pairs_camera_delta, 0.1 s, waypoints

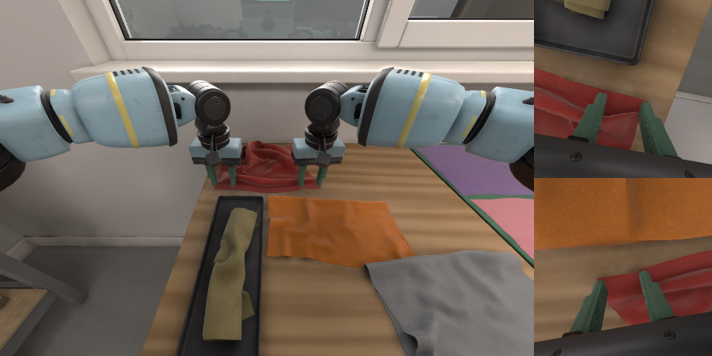R 117 8 498, -1 74 67, -100 5 -7, 40. L -117 8 499, -1 74 67, -100 -3 2, 40. Base. Head 0 42. Camera 1147, 0 -74 -67

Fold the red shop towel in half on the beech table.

R: position x=+2 y=+4 z=+5 rotation rx=+0.0 ry=-0.8 rz=-0.7 | L: position x=+0 y=+4 z=+4 rotation rx=+0.0 ry=+2.4 rz=+2.1 | base forward=+0 left=+0 turn_left=+0.0 | head pan=+0.2 tilt=+0.2
